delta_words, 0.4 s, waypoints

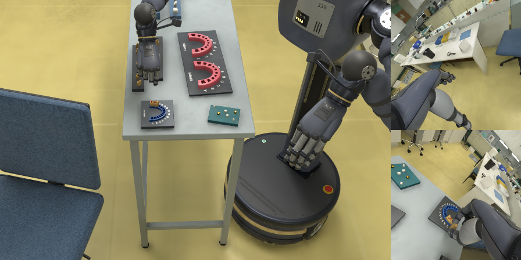R -105 1077 1169, 1 100 1, 13 1 -99, 4, tips 16 33 124, 16 59 125, 7 44 69, -10 41 61, -22 40 55. L 287 844 701, 0 100 0, 73 0 69, 96, tips 15 12 123, 21 -106 124, 4 -106 125, -13 -107 122, -28 -104 102. Base. Camera 1178, 2 75 66, 100 -3 0

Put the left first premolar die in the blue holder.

R right 17 down 18 near 45 cw 27 close 4t500503499i501496499m500500499r500500500l501500500 L right 0 B500500500
